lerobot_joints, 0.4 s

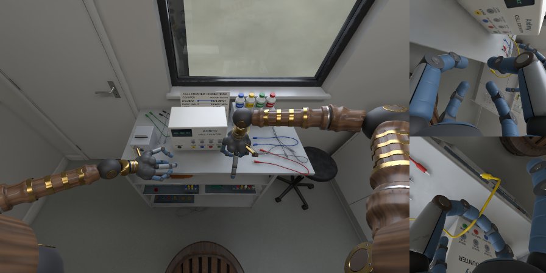R joints 43 83 -111 112 75 -74 -11, 592 -150 1001, 1 0 -100, 12 99 0, 0, tips 0 -9 163, 115 0 177, 0 9 163, -115 0 177. L joints 82 76 -129 124 66 -15 -153, 546 182 1002, 43 -68 -59, 79 -4 62, 57, tips 0 38 179, 38 0 179, 0 -38 179, -38 0 179. Torso joints 501. Base. Head 0 50. Camera 114 2 1741, 64 0 -77, 0 -100 0
{"right_j1.pos": 43.2, "right_j2.pos": 82.9, "right_j3.pos": -110.5, "right_j4.pos": 112.3, "right_j5.pos": 74.7, "right_j6.pos": -73.8, "right_j7.pos": -10.6, "right_grip.pos": 0, "right_thumb_x.pos": 0.0, "right_thumb_y.pos": -9.5, "right_thumb_z.pos": 162.7, "right_index_x.pos": 115.5, "right_index_y.pos": 0.1, "right_index_z.pos": 177.0, "right_middle_x.pos": -0.2, "right_middle_y.pos": 9.1, "right_middle_z.pos": 162.7, "right_ring_x.pos": -115.0, "right_ring_y.pos": 0.3, "right_ring_z.pos": 176.8, "left_j1.pos": 81.8, "left_j2.pos": 75.6, "left_j3.pos": -128.6, "left_j4.pos": 123.9, "left_j5.pos": 65.7, "left_j6.pos": -15.1, "left_j7.pos": -153.3, "left_grip.pos": 29, "left_thumb_x.pos": 0.0, "left_thumb_y.pos": 37.9, "left_thumb_z.pos": 178.7, "left_index_x.pos": 37.6, "left_index_y.pos": 0.2, "left_index_z.pos": 179.2, "left_middle_x.pos": 0.5, "left_middle_y.pos": -38.4, "left_middle_z.pos": 179.3, "left_ring_x.pos": -37.6, "left_ring_y.pos": -0.4, "left_ring_z.pos": 179.2, "t1.pos": 501.5, "forward.pos": 0.0, "left.pos": 0.0, "turn_left.pos": 0.0, "pan.pos": 0.1, "tilt.pos": 50.1}

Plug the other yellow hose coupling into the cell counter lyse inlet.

{"right_j1.pos": 45.8, "right_j2.pos": 86.8, "right_j3.pos": -107.8, "right_j4.pos": 113.0, "right_j5.pos": 79.7, "right_j6.pos": -74.8, "right_j7.pos": -26.9, "right_grip.pos": 0, "right_thumb_x.pos": 0.0, "right_thumb_y.pos": 0.2, "right_thumb_z.pos": 155.5, "right_index_x.pos": 116.1, "right_index_y.pos": 0.1, "right_index_z.pos": 177.0, "right_middle_x.pos": -0.2, "right_middle_y.pos": -5.9, "right_middle_z.pos": 151.2, "right_ring_x.pos": -115.1, "right_ring_y.pos": 0.3, "right_ring_z.pos": 176.8, "left_j1.pos": 81.8, "left_j2.pos": 75.5, "left_j3.pos": -128.6, "left_j4.pos": 123.9, "left_j5.pos": 65.7, "left_j6.pos": -15.1, "left_j7.pos": -153.3, "left_grip.pos": 29, "left_thumb_x.pos": 0.0, "left_thumb_y.pos": 38.6, "left_thumb_z.pos": 178.8, "left_index_x.pos": 37.4, "left_index_y.pos": 0.2, "left_index_z.pos": 179.2, "left_middle_x.pos": 1.0, "left_middle_y.pos": -39.1, "left_middle_z.pos": 179.4, "left_ring_x.pos": -37.4, "left_ring_y.pos": -0.4, "left_ring_z.pos": 179.2, "t1.pos": 501.5, "forward.pos": 0.0, "left.pos": 0.0, "turn_left.pos": 0.0, "pan.pos": 0.1, "tilt.pos": 50.1}
